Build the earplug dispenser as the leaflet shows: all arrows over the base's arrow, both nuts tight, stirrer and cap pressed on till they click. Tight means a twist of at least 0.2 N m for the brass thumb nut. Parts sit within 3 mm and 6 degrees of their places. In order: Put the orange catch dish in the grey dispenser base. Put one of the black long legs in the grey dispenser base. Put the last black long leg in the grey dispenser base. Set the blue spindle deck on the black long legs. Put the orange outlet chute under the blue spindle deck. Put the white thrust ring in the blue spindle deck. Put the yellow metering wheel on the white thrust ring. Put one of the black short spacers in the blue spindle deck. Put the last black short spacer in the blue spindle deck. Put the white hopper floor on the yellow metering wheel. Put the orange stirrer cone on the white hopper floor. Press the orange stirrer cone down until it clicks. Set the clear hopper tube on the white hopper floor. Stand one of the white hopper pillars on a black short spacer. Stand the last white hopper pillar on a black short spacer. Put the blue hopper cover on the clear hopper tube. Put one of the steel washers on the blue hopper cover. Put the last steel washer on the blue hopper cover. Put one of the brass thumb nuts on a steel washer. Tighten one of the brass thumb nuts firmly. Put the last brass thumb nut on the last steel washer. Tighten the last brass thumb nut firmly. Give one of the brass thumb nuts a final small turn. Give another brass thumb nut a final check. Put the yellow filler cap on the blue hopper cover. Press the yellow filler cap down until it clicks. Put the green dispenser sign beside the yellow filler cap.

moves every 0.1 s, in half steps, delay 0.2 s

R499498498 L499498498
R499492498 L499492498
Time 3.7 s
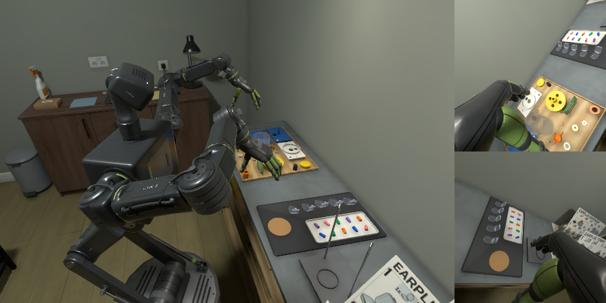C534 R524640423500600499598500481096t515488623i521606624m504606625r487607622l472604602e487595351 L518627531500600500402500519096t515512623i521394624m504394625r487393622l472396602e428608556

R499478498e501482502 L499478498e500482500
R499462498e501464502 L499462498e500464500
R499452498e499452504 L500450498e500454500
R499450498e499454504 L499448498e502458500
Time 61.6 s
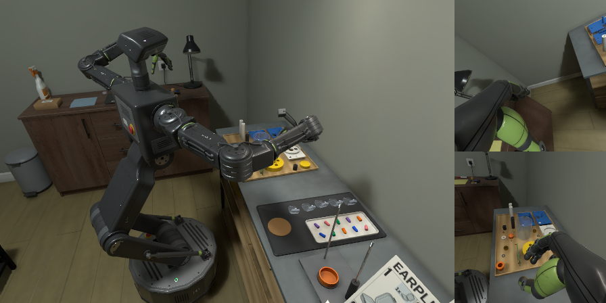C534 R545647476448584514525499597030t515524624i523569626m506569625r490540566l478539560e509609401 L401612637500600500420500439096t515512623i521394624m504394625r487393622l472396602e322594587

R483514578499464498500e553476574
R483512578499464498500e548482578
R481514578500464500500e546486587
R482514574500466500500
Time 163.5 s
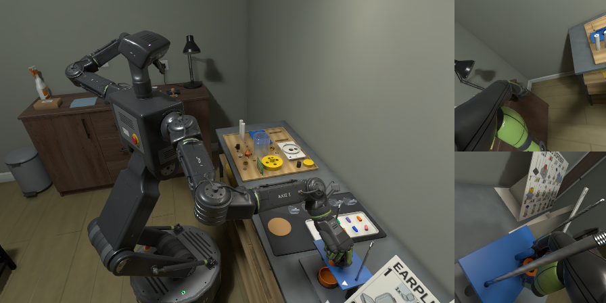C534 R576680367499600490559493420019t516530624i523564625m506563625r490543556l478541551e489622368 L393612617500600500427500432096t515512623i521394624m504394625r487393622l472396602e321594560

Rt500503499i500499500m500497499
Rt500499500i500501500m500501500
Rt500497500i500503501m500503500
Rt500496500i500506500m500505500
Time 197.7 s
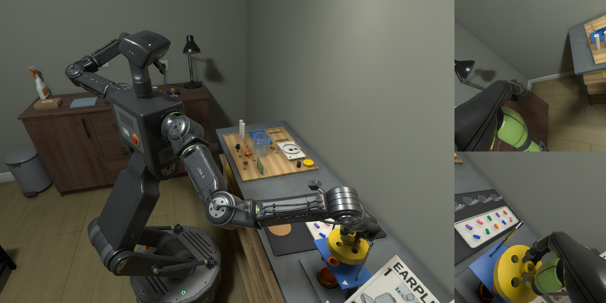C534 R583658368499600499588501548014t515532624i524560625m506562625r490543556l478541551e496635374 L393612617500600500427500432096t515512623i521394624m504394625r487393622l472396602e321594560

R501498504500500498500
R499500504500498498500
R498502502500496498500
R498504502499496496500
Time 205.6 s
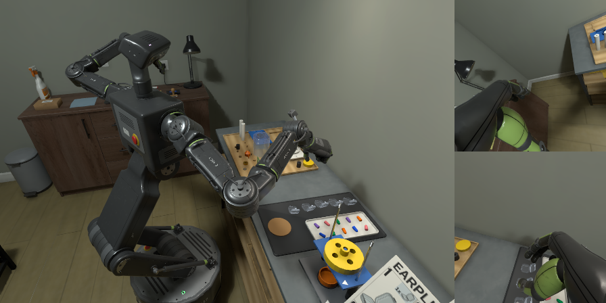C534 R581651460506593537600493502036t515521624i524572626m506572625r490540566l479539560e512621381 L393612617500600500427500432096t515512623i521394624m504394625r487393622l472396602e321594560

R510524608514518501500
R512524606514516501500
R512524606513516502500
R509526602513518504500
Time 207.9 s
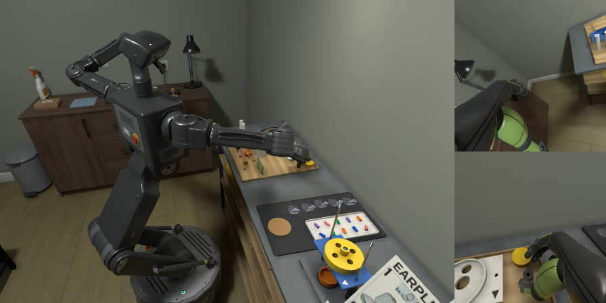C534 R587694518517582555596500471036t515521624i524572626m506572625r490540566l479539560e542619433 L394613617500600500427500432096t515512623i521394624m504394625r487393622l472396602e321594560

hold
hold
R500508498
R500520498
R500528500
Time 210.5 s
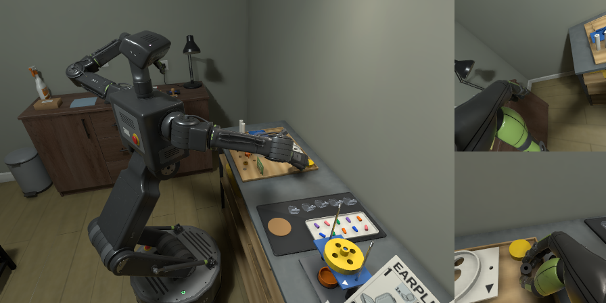C534 R586702518517582555596500471017t515527625i524560626m506558626r490540566l479539560e541625434 L394613617500600500427500432096t515512623i521394624m504394625r487393622l472396602e321595560

Rt501514497i499492498m500498498r500500497l501500497
hold
Rr500500497
Ri498492498m500496498r500500497l501500497
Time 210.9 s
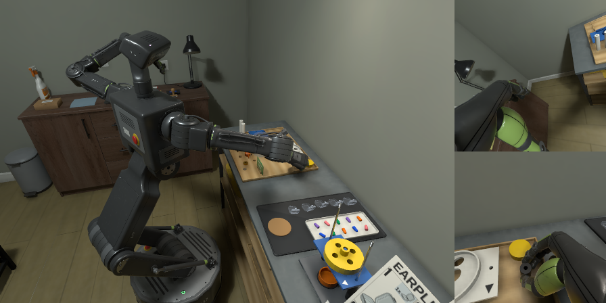C534 R586702518517582555596500471014t514529624i525559626m506558625r490540564l479539557e541625434 L394613617500600500427500432096t515512623i521394624m504394625r487393622l472396602e321595560

Rt502511497
Rr500500497
Rt502512497r500500497l500500498
R500492498i498491497l500500498
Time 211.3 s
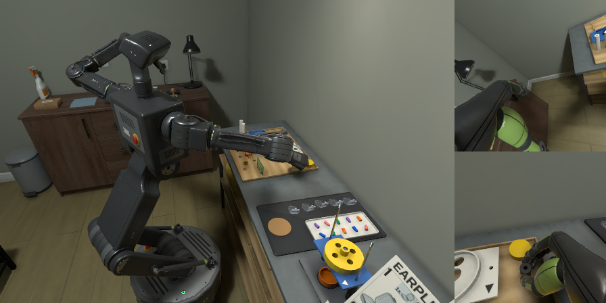C534 R586702518517582555596500471014t514529624i524559626m506558625r490540561l480539555e541625434 L394613617500600500427500432096t515512623i521394624m504394625r487393622l472396602e321595560

R498482498r500501497
R498466498t503513496l500501498
R498452498
R497436496r499501499
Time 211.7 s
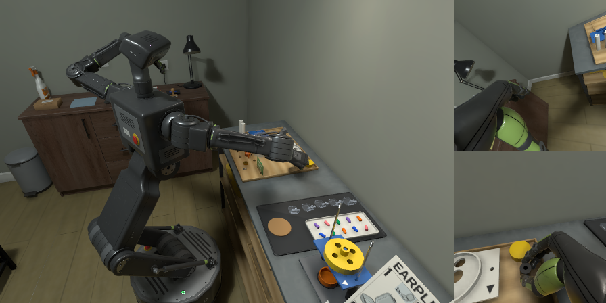C534 R586697518517582555596500471014t514530624i524559626m506558625r491541557l479540552e541623433 L394613617500600500427500432096t515512623i521394624m504394625r487393622l472396602e321595560

R499420494
R499410482500504500500t503514496i498490496m499496498r499502499l500501500e498454468
R498406466500508500500
R498414443500514500500m500495498
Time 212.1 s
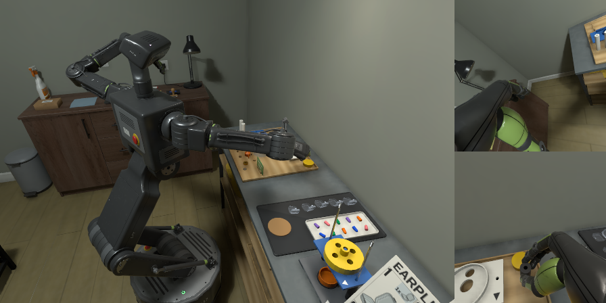C534 R586683516518581555595500470014t515530624i524559626m506558625r490542556l479541551e541616427 L394613617500600500427500432096t515512623i521394624m504394625r487393622l472396602e321595560

R498430421500520500500
R497448407500522500500
R498462401500524502500
R499466398500526500500
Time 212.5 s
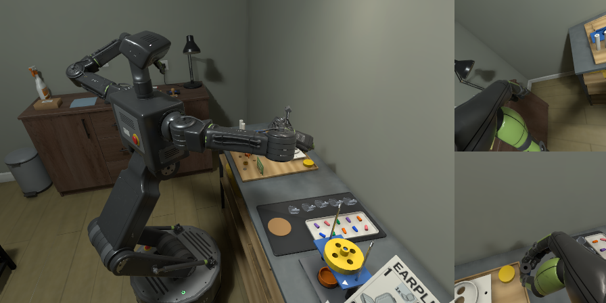C534 R585666498526581552590500455013t515530624i524558626m507557625r490543556l478541551e537611413 L393613617500600500427500432096t515512623i521394624m504394625r487393622l472396602e321595560

R499468396500526500500
R499468396500526500500
R499470396500526500500
R499470396500526500500
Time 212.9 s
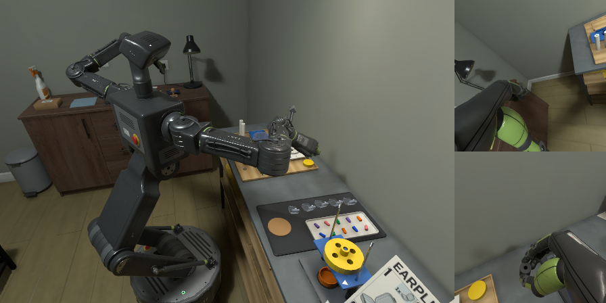C534 R585659476536581546579500439013t515530624i524559626m507557625r490543556l478541551e529612398 L393612617500600500427500432096t515512623i521394624m504394625r487393622l472396602e321595560

R499468398500526500500i497489496m499497499
R499470398498526500500
R499470398498526500500
R499468398500526500500
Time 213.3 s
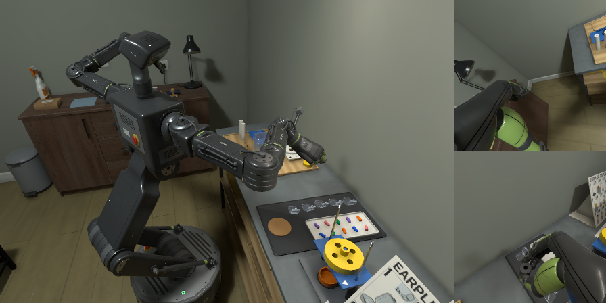C534 R585653456543581539568499426013t515530624i524559626m506557625r490543556l478541551e518613385 L393612617500600500427500432096t515512623i521394624m504394625r487393622l472396602e321595560

R500470400500526500500e450516462
R502470400500526500500e456518470
R502470400500526500500e456520472
R501470398500526500500e459520477
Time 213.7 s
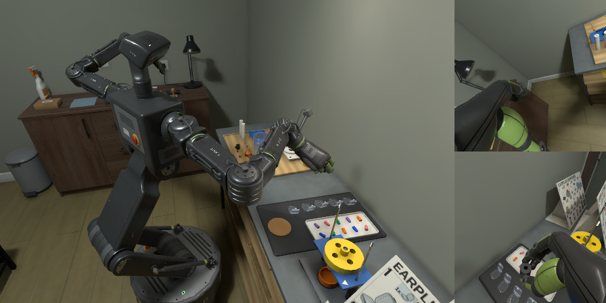C534 R586646430551581529550500414013t515530624i523559626m506557625r490543556l478541551e507617377 L393612617500600500427500432096t515512623i521394624m504394625r487393622l472396602e321594560

R501468398498528500500
R501468398498528500500
R502470400500526500500
R502468400500526500500
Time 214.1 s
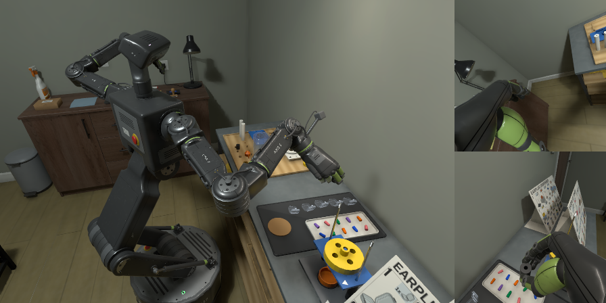C534 R586640411555581519534499406013t515530624i523559626m506557625r490543556l478541551e499620372 L393612617500600500427500432096t515512623i521394624m504394625r487393622l472396602e321594560

R502468400500526500500
R502468400498526500500
R502468400498526500500
R502468400500526500500e496504499
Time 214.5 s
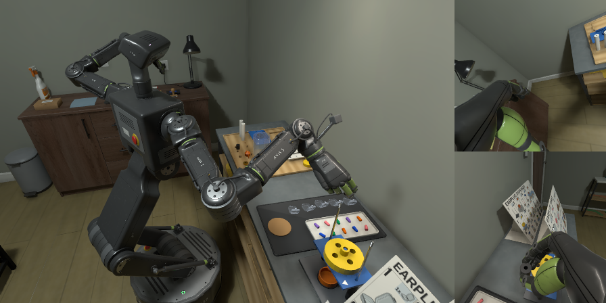C534 R586633388557581509516500401013t515530624i523559626m506557625r490543556l478541551e494621370 L393612617500600500427500432096t515512623i521394624m504394625r487393622l472396602e321594560

R502470402500526500500e500502500
R502474404498526500500e504498501
R504482410498524500500
R503498426498520498500
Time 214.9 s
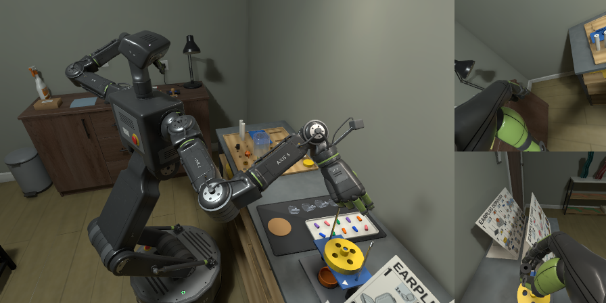C534 R586627363557582497494500400013t515530624i523559626m506557625r490543556l478541551e494621370 L393612617500600500427500432096t515512623i521394624m504394625r487393622l472396602e321595560

R502518447498516498500
R500528467t501514496i498488496m500498499
R500528488500504500500
R500518500
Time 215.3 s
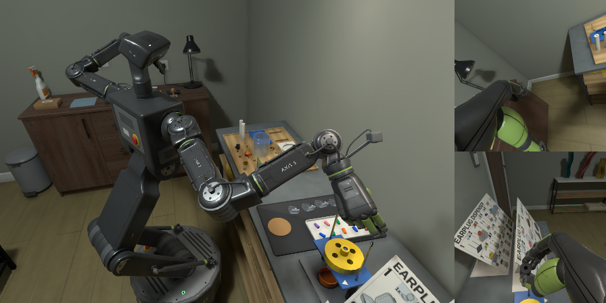C534 R586630352557582491486499401013t515530624i523559626m506557625r490543556l478541551e493621369 L393612617500600500427500432096t515512623i521394624m504394625r487393622l472396602e321595560

R501508504
hold
R501498504
Rt504514496
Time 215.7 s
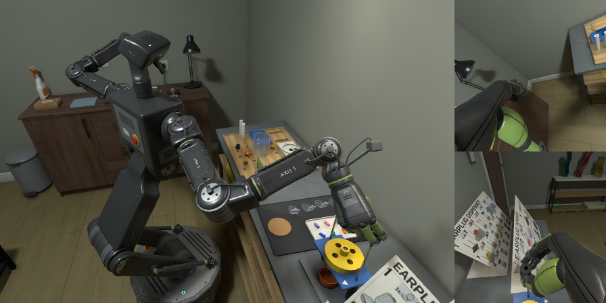C534 R586633352557582491485499401013t513530624i524558626m506558625r490543556l478541551e492621369 L393612617500600500427500432096t515512623i521394624m504394625r487393622l472396602e321595560

hold
hold
R503498506
hold
hold
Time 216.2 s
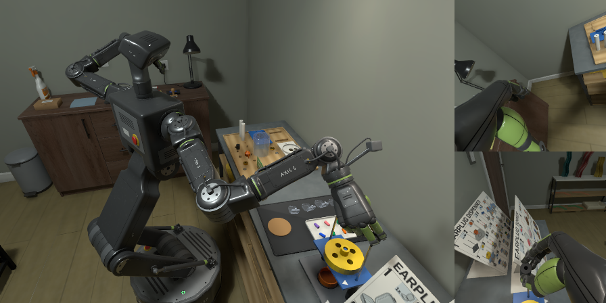C534 R586632352557581491485499401013t514530624i524558626m506558625r490543556l478541551e492621369 L393612617500600500427500432096t515512623i521394624m504394625r487393622l472396602e321595560

R501498504
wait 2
R500500500498500502500
R498504498499500506500
R498506498500500510500
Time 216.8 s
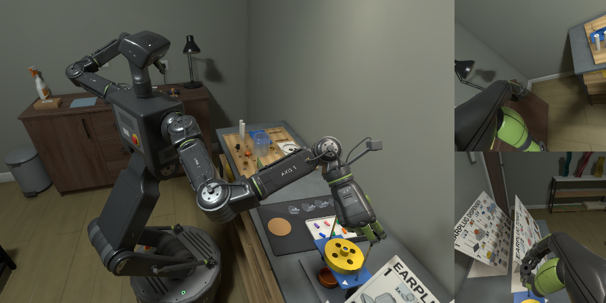C534 R586633352557582491485499401013t514530624i524558626m506558625r490543556l478541551e492621369 L393612617500600500427500432096t515512623i521394624m504394625r487393622l472396602e321595560

R500504498499500508500
R500502500499500506500
hold
hold
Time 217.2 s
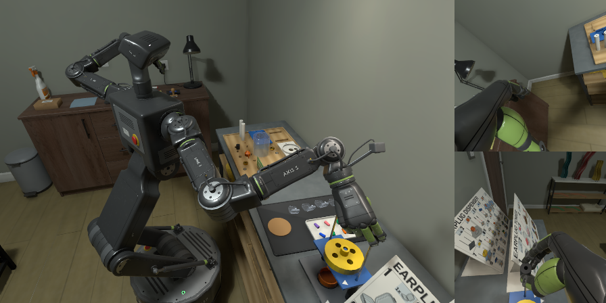C534 R586634351552585490485498401013t514530624i524558626m506558625r490543556l478541551e493620369 L393612617500600500427500432096t515512623i521394624m504394625r487393622l472396602e321595560

hold
Rt504514497m500498500
hold
R502500502
R502504502
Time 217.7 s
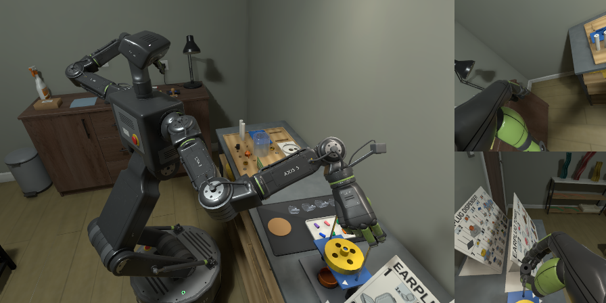C534 R585634351551585490485498401013t514530624i524558626m506558625r490543556l478541551e493620369 L393612617500600500427500432096t515512623i521394624m504394625r487393622l472396602e321595560

R500506502
R500508502
R500510502
R502500502500500500500
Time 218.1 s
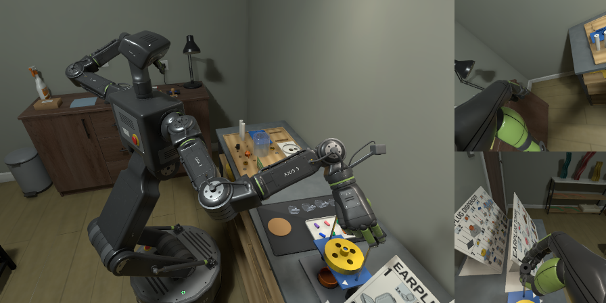C534 R586635351552585490485498401013t515530625i524559626m506557625r490543556l478541551e493620369 L393612617500600500427500432096t515512623i521394624m504394625r487393622l472396602e321595560

R502496502
hold
hold
hold
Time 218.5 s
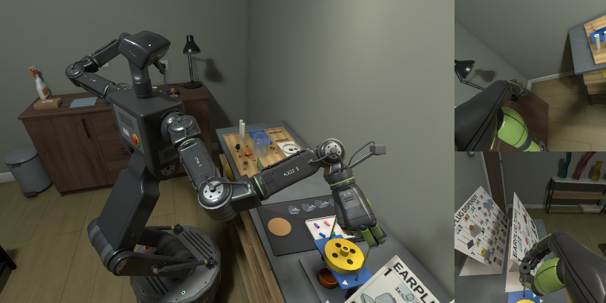C534 R586635351552585490485498401013t515530625i524559626m506558626r490543556l478541551e493620369 L393612617500600500427500432096t515512623i521394624m504394625r487393622l472396602e321595560

R500498502
hold
R498498502502500502500
R498494500506500501500
R498492500508500499500
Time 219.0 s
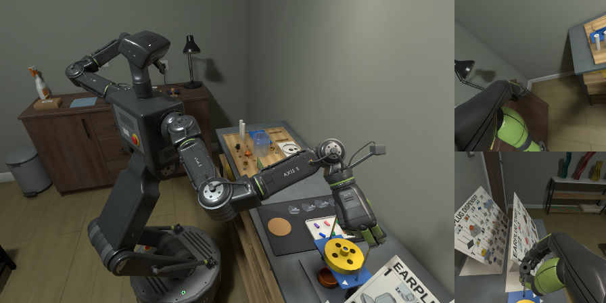C534 R586635351552585490485498401013t515530625i524559626m506558626r490543556l478541551e493620369 L393612617500600500427500432096t515512623i521394624m504394625r487393622l472396602e321595560

R496494501508500499500t501514496
hold
R500496502502500500500
hold
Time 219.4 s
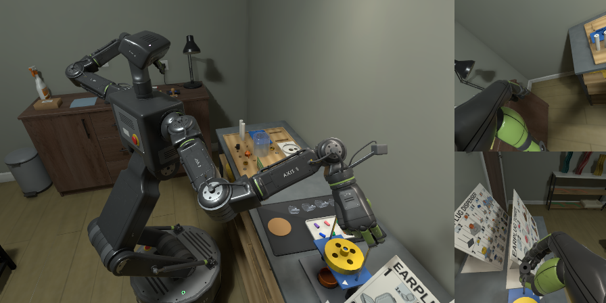C534 R585634351552585495485504401013t515530625i524559626m506558626r490543556l478541551e493621369 L393612617500600500427500432096t515512623i521394624m504394625r487393622l472396602e321595560

hold
hold
R500498502500500502500
R500498502502500502500
R502498502505500503500
